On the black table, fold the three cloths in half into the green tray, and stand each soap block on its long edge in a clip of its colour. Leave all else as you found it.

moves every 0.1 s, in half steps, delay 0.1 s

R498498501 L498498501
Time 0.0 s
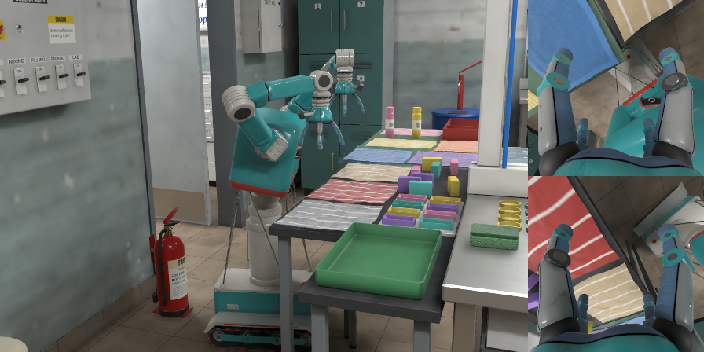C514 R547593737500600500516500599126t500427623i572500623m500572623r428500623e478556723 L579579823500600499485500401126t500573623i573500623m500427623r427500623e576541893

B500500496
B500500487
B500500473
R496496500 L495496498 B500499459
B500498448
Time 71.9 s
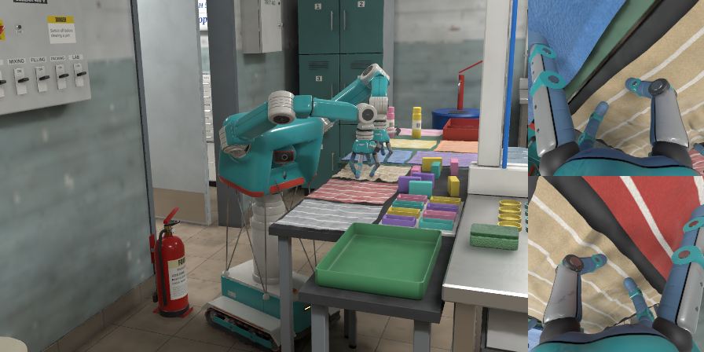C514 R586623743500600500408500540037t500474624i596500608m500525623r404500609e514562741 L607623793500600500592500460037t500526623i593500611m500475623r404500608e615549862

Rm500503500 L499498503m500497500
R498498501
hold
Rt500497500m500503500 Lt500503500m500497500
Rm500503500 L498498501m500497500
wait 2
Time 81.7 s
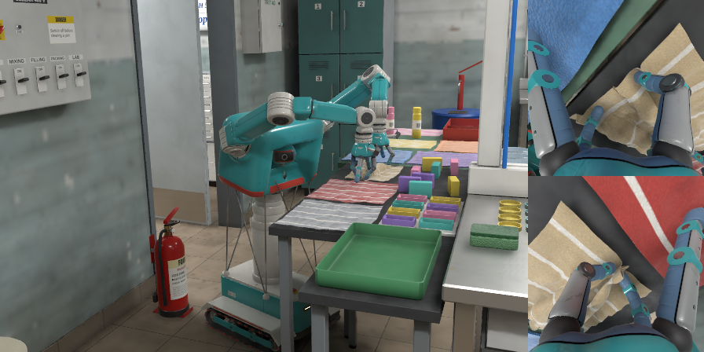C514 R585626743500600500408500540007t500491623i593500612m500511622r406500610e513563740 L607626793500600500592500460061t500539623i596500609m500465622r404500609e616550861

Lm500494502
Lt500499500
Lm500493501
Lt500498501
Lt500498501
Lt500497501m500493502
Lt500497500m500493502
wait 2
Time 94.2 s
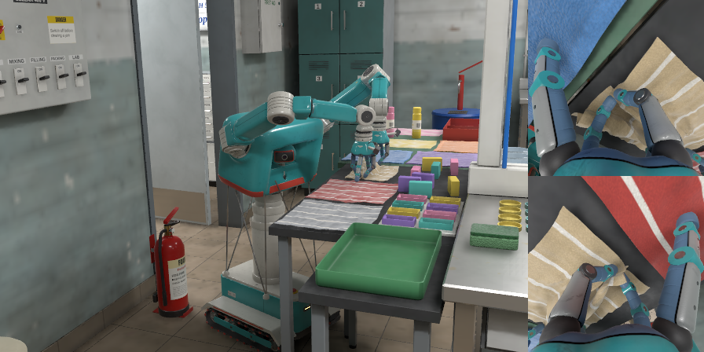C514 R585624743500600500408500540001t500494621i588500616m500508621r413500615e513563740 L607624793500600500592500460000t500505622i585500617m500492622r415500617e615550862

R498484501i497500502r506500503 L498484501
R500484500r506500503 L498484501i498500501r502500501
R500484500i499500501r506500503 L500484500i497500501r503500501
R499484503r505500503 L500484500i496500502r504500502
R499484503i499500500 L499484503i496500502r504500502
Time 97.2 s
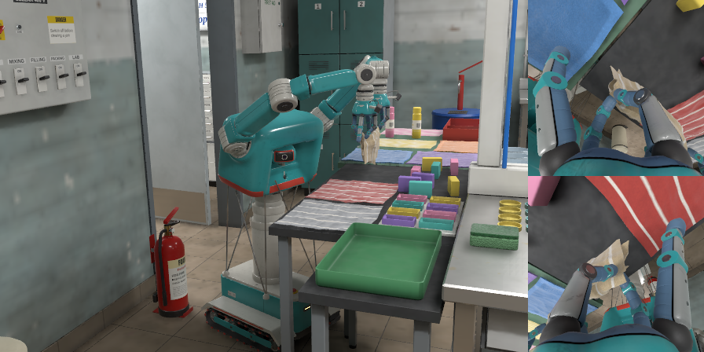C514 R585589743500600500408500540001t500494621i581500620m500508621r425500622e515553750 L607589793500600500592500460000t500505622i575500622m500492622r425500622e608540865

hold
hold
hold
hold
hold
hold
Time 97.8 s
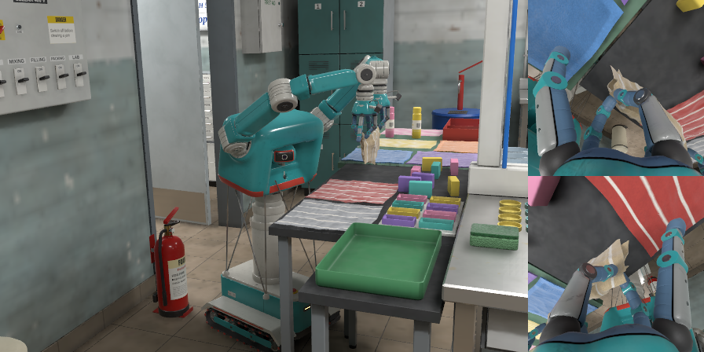C514 R585589743500600500408500540001t500494621i581500620m500508621r425500622e515553750 L607589793500600500592500460000t500505622i575500622m500492622r425500622e608540865

hold
hold
R494496501498502496500 L495496498499500498500
R484492498496504495500 L490492493498504496500
R471488493495506493500 L484488488497508493500
R464486492493510490500e445472478 L479486483493510490500
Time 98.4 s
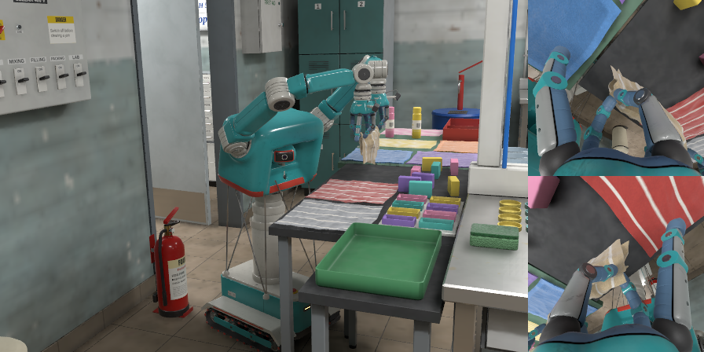C514 R583589743502600498409503541001t500494621i581500620m500508621r425500622e512552748 L606589792502600499591498459000t500505622i575500622m500492622r425500622e607540864

R458484490495512489500e436472478 L476486480493510488500
R455482491495510489500 L474484481493510488500
R456484489493510488500 L475484478493512488500
R457484491493512488500 L475484478493512488500
R457484491493512488500 L476484480493512488500
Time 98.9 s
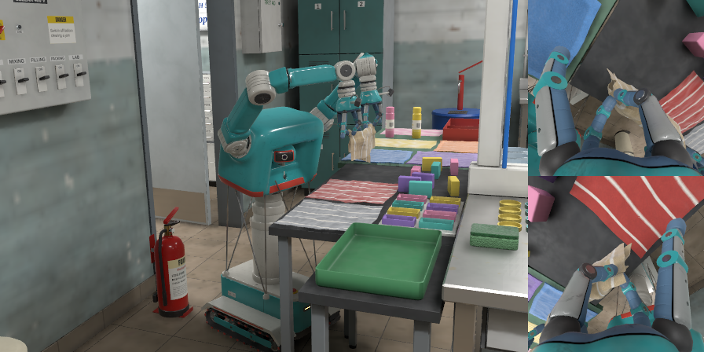C514 R572585739513599492415515550001t500494621i581500620m500508621r425500622e496545742 L600585786512599492585485450000t500505622i575500622m500492622r425500622e602537862

R456484489493510490500 L474484481493512488500
R456484489493510490500 L475484478493510488500
R458486490493512490500 L478486479493510490500
R466486493495510489500 L479488483494510492500
R472488495497506493500 L484488488495508493500
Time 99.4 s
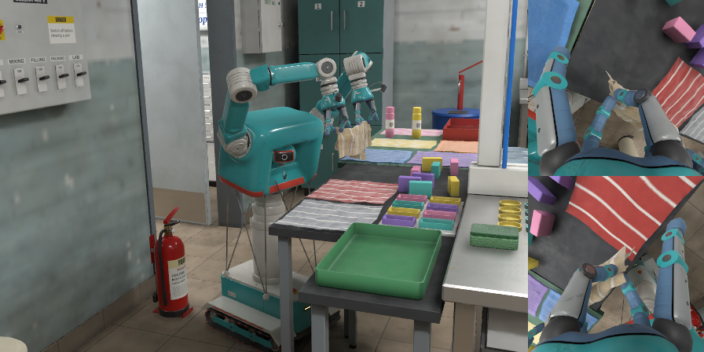C514 R561582736521596484422527557001t500494621i581500620m500508621r425500622e480542739 L594582780521596484578473443000t500505622i575500622m500492622r425500622e597535859

R479490496498504495500 L488490492496506495500
R488494497497504497500 L493494494498502496500
L497496499499500498500
hold
L499496503
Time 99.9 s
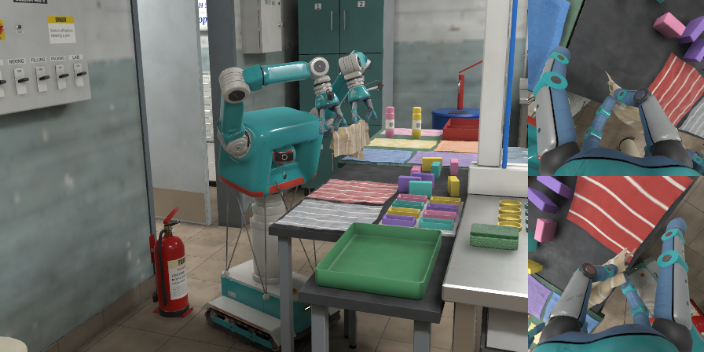C514 R558581735524595481425531559001t500494621i581500620m500508621r425500622e474542738 L592581778524595481575469441000t500505622i575500622m500492622r425500622e595535858

hold
hold
B498500492
B496500478
R495494502 L496496502 B493500460
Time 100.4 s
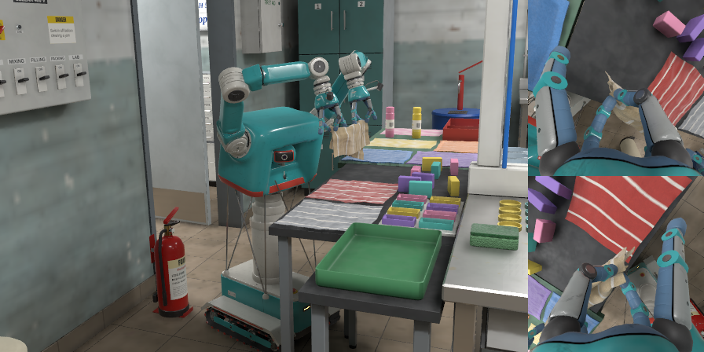C514 R556581735524595480426531560001t500494621i581500620m500508621r425500622e473542738 L591581777524595481574470440000t500505622i575500622m500492622r425500622e595535858

R494496501 L496496500499502498500 B490499446
L497498499 B488497437
R498498501 L497498499 B487495432
B487494429
B489492431
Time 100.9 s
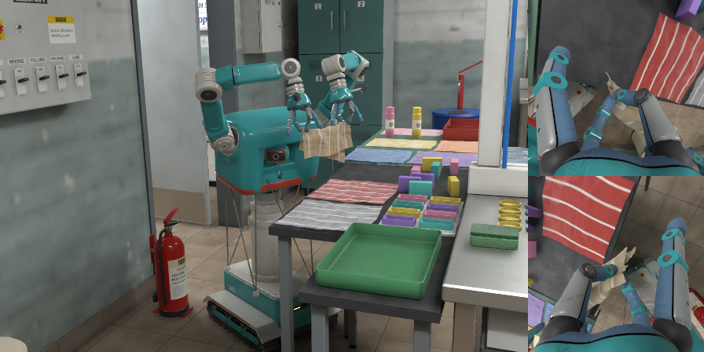C514 R530581732520595476439531573001t500494621i581500620m500508621r425500622e451542750 L572580767520595476561469427000t500505622i575500622m500492622r425500622e591535846

B491489439
B494488453
B498486469
B501485481
R502498499 L503498501 B501484485
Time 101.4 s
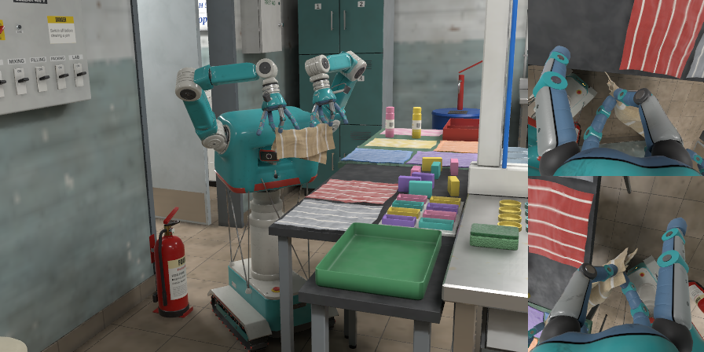C514 R510580732516595474450531581001t500494621i581500620m500508621r425500622e432542763 L556580760516595473550469419000t500505622i575500622m500492622r425500622e587535836

B501483479
B501482466
L496498500 B501481458
B500480451
R498498501 B501478443
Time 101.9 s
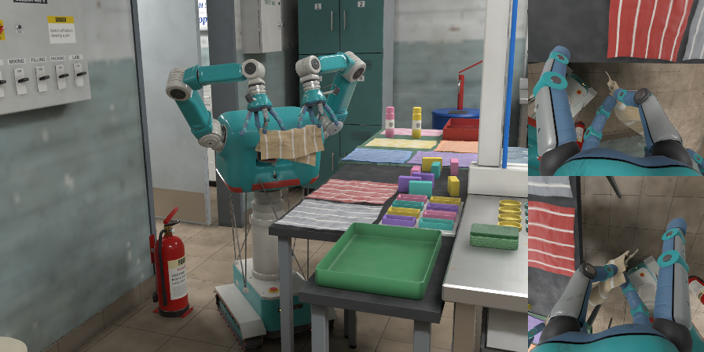C514 R495580732513595472460531586001t500494621i581500620m500508621r425500622e423542771 L545580754513595472539469413000t500505622i575500622m500492622r425500622e585535826

L498496501 B501476435
B501474434
B501471434
R500496500 L501498502 B501468430
B501465434
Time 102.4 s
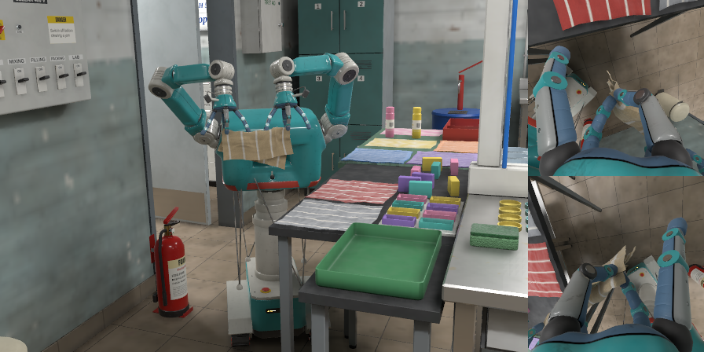C514 R461580737504595469486531594001t500494621i581500620m500508621r425500622e404542793 L515580744504595469514469406000t500505622i575500622m500492622r425500622e574535803

L500498500 B500462440
B500459445
B500456449
B499453454
B499450463
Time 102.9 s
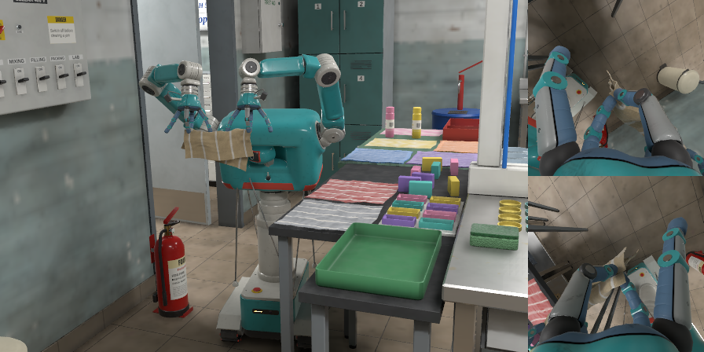C514 R428580750495595469514531594001t500494621i582500620m500508621r425500622e390542821 L482580742495595469486469406000t500505622i575500622m500492622r425500622e555535781

B498448469
B498446477
L502498499 B497444485
B497442495
R504498500 B496441504
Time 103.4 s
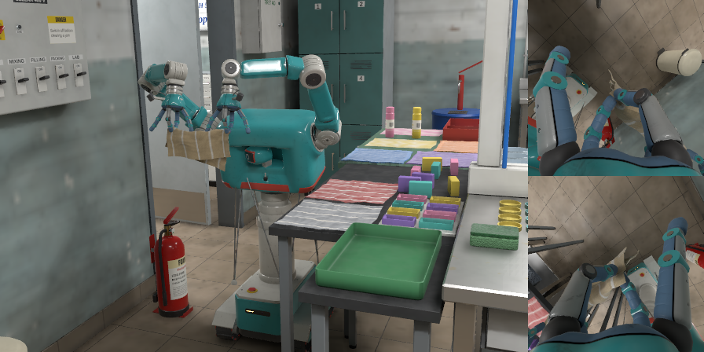C514 R414581759491595470527531591001t500494621i582500620m500508621r425500622e386542838 L466581743491595470473469409000t500505622i575500622m500492622r425500622e542535770

hold
L503496503
R497496503
hold
hold
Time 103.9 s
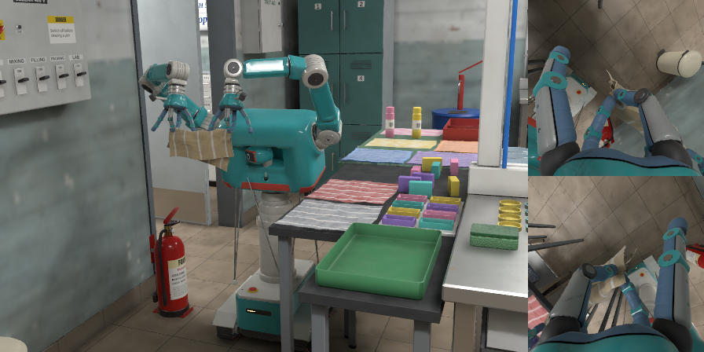C514 R415580759491595470527531591001t500494621i582500620m500508621r425500622e386542837 L467580744491595470473469409000t500505622i575500622m500492622r425500622e544535771

hold
hold
hold
hold
B500500500
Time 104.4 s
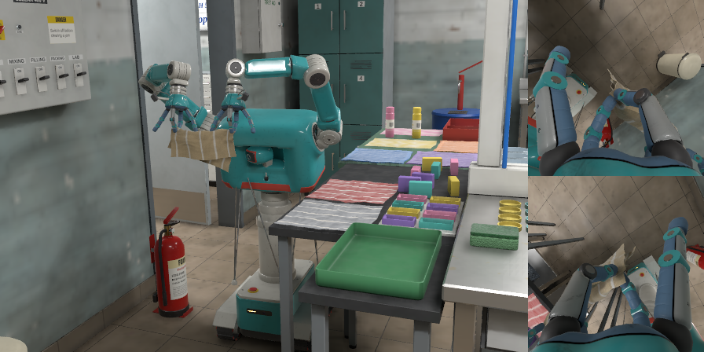C514 R417581757492595470524531592001t500494621i582500619m500508621r425500622e387542835 L470580743492595470475469408000t500505622i575500622m500492622r425500622e545535772

R501498502 L501496502
R508498494 L507498497
R501496502 L501498502
R499494507
hold
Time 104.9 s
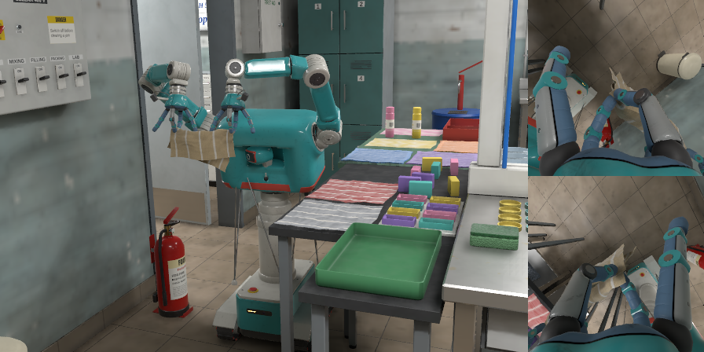C514 R418580757492595470524531592001t500494621i582500619m500508621r425500622e387542834 L470580743492595470476469408000t500505622i575500622m500492622r425500622e545535772

hold
hold
hold
hold
hold
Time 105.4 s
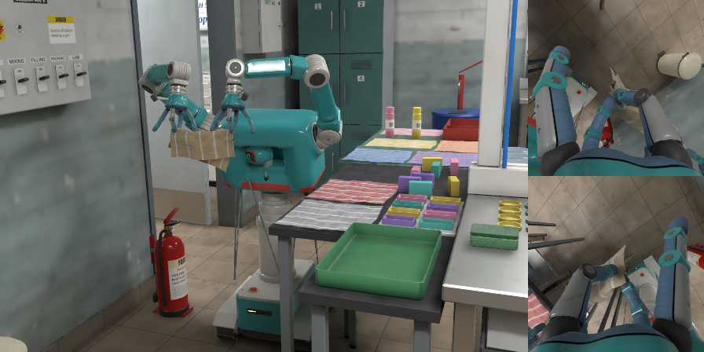C514 R418581757492595470524531592001t500494621i582500619m500508621r425500622e387542835 L470580743492595470476469408000t500505622i575500622m500492622r425500622e545535772

L501496502
hold
hold
hold
hold
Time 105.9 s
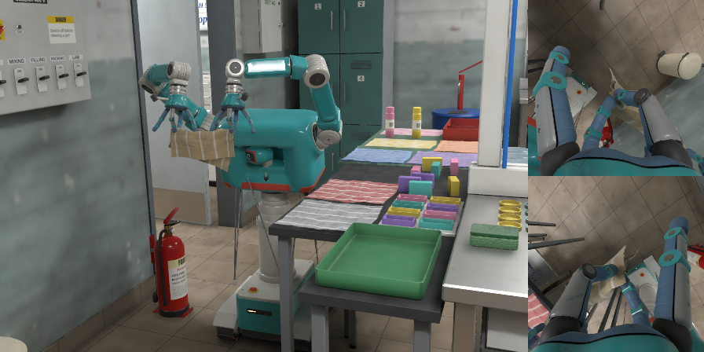C514 R417581757492595470524531592001t500494621i583500619m500508621r425500622e387542835 L470580743492595470476469408000t500505622i575500622m500492622r425500622e545535772

hold
hold
hold
hold
hold
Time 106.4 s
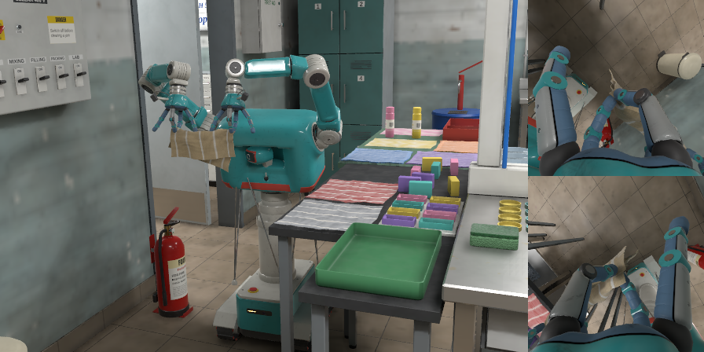C514 R418581757492595470524531592001t500494621i583500619m500508621r425500622e387542835 L470580743492595470476469408000t500505622i575500622m500492622r425500622e545535772

hold
hold
hold
hold
hold
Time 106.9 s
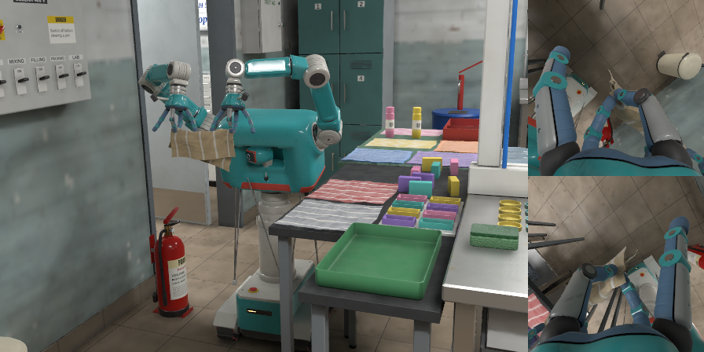C514 R418581757492595470524531592001t500494621i583500619m500508621r425500622e387542835 L470580743492595470476469408000t500505622i575500622m500492622r425500622e545535772

hold
hold
hold
hold
hold
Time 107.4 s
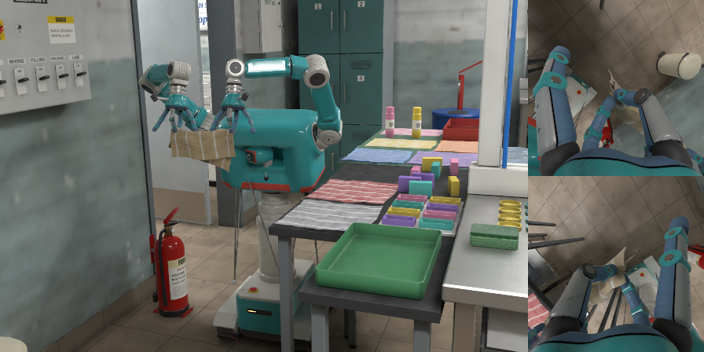C514 R418581757492595470524531592001t500494621i583500619m500508621r425500622e387542835 L470580743492595470476469408000t500505622i575500622m500492622r425500622e545535772

B503500500
B508500500
B513500500
B518500500
B524499501
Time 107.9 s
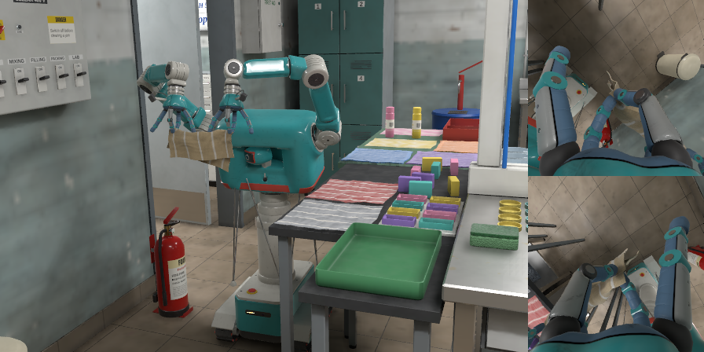C514 R416581753492595470524531592001t500494621i583500619m500508621r425500622e386542832 L468580739492595470475469408000t500505622i575500622m500492622r425500622e544535769

B529499503
B533499506
L500498500 B538499508
R501498502 B543500509
B548500509
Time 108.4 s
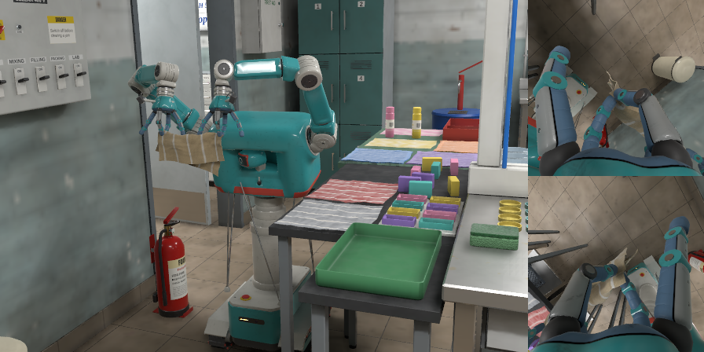C514 R408580738491595470526531591001t500494621i583500619m500508621r425500622e380542819 L461580723491595470474469409000t500505622i575500622m500492622r425500622e537535753

B552500508
B555501508
B558501507
B562501506
B565502506
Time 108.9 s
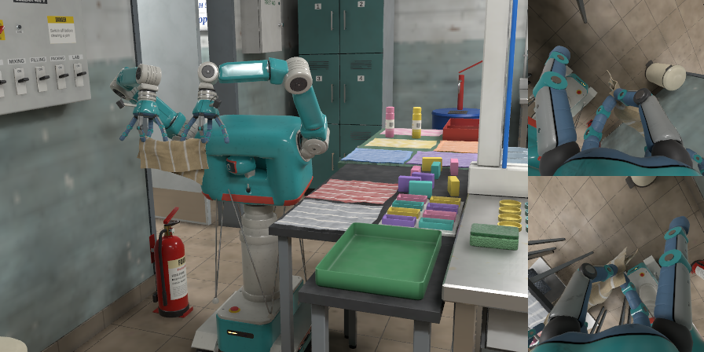C514 R397581710491595470526531592001t500494621i583500619m500508621r425500622e369542792 L450580695491595470474469409000t500505622i575500622m500492622r425500622e527535726

B567502505
B569502503
B571502501
B573502500
B574502500
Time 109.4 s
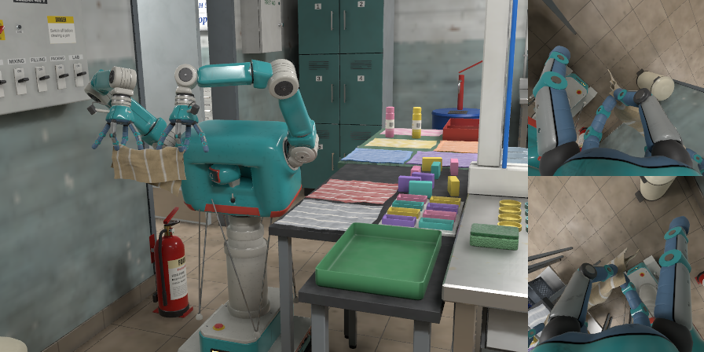C514 R384581675492595470525531592001t500494621i583500619m500508621r425500622e356542757 L437580660491595470474469409000t500505622i575500622m500492622r425500622e514535692

B575502499
B575502496
B575502495
B574502494
B573501493
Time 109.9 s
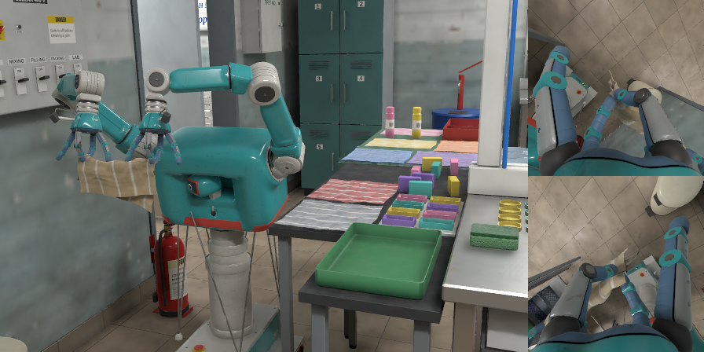C514 R370581637492595470525531592001t500494621i583500619m500508621r425500622e342542719 L423580622492595470475469408000t500505622i575500622m500492622r425500622e500535654

B572501493
B571500493
B569500493
B566500494
B563500495
